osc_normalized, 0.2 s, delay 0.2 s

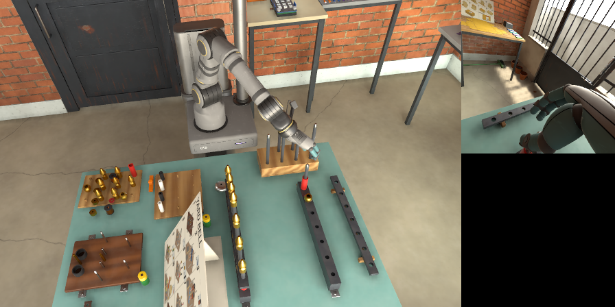R 441 314 209, -18 33 -93, 85 53 2, 31, tips 12 18 105, 21 61 106, 5 61 105. Base. Camera 1207 -4 1070, -68 5 -73, 12 99 -5

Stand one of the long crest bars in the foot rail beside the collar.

[-0.222, 0.107, 0.094, -0.169, -0.087, 0.069, 0.23, 0.000, 0.000, 0.000, 0.000, 0.000, 0.000, 0.000, 0.000, 0.000, 0.000, 0.000, 0.000]
